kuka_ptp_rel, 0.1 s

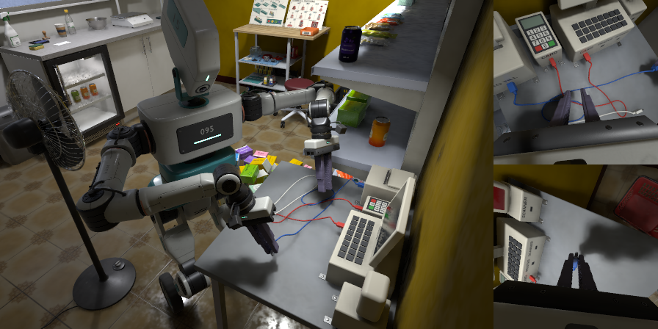R joints 91 30 -81 98 -96 74 118, 524 -20 67, 27 34 -90, -69 -59 -43, 12. L joints 97 76 -82 128 -92 79 60, 437 276 88, 39 -15 -91, 9 -98 20, 25. Torso joints 245. Base. Camera 973 -397 745, -69 46 -56, 56 83 -2

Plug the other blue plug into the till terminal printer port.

R: PTP_REL {A1 -0.84, A2 0.66, A3 0.58, A4 1.28, A5 -0.17, A6 -1.97, A7 -2.83}
R: GRIP(0.0)
L: PTP_REL {A1 -0.99, A2 -1.28, A3 0.74, A4 -1.18, A5 2.66, A6 -2.40, A7 -2.25}
